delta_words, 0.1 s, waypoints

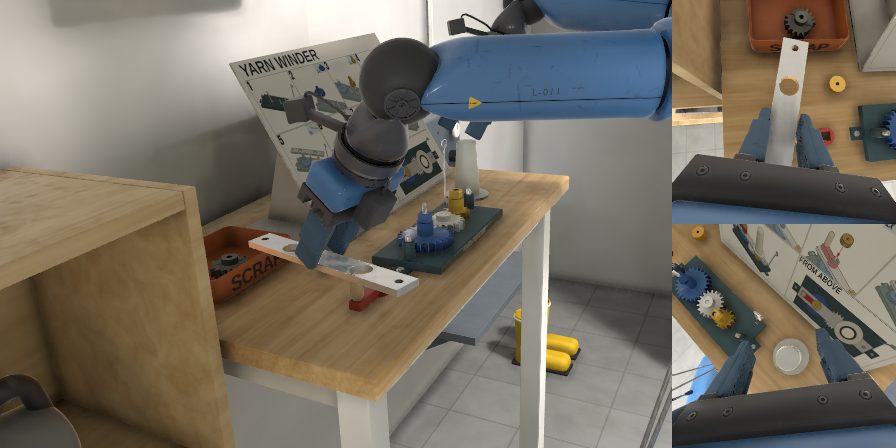R 188 235 1097, -52 83 -21, -38 -1 93, 74. L -36 272 693, -39 83 39, 71 1 70, 33. Base. Camera 357, -3 33 94, 100 8 0

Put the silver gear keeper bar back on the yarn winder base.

R right 0 tipaway 0 L right 35 up 11 away 50 cw 17 close 33 B500500500
